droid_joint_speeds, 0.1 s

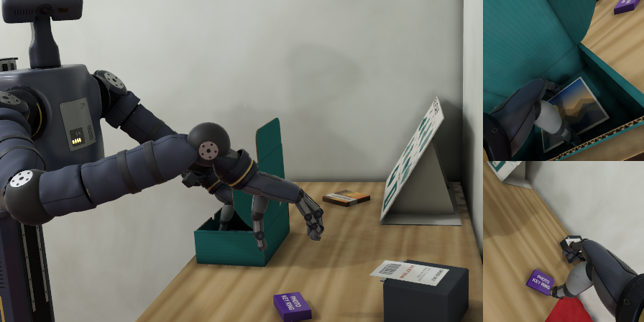R joints 62 45 -47 74 72 -62 -10, 691 -304 138, 11 6 -99, 89 45 12, 76, tips 15 1 125, 21 92 125, 4 92 125, -12 93 122, -28 94 108. L joints 44 15 -62 105 12 -94 63, 518 -1 16, 2 0 -100, -100 2 -2, 96, tips 15 17 121, 21 -104 125, 4 -105 125, -13 -105 122, -28 -107 100. Torso joints 664. Base. Camera 943 -1356 510, -29 93 -21, 96 28 -6

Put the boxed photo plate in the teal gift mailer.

[0.00, 0.00, 0.00, 0.00, 0.00, 0.00, 0.00, 0.21, 0.000, 0.000, 0.000, 0.000, 0.000, 0.000, 0.000, 0.000, 0.000, 0.000, 0.000, 0.000, 0.000, 0.000, 0.000, 0.00, 0.00, 0.00, 0.00, 0.00, 0.00, 0.00, 0.00, 0.000, 0.012, -0.012, -0.001, -0.039, -0.021, 0.000, -0.019, -0.014, 0.000, -0.017, -0.009, 0.000, -0.013, -0.007, 0.000, 0.000, 0.000, 0.00]
